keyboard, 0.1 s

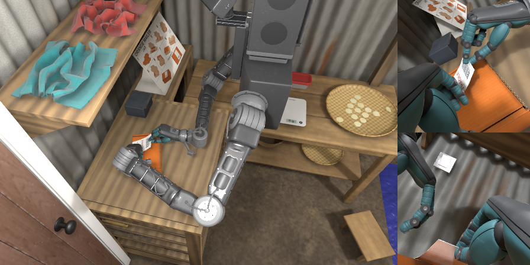R -235 1081 772, -85 53 -1, -53 -83 18, 0, tips 16 41 123, 18 52 125, 6 45 63, -10 43 55. L -275 1081 656, -1 100 1, 9 1 -100, 41, tips 15 -19 124, 21 -75 125, 4 -75 125, -13 -76 121. Base. Camera 1216, -1 80 60, 100 2 0

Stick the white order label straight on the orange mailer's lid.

R> d4 f8 s1 L> x1
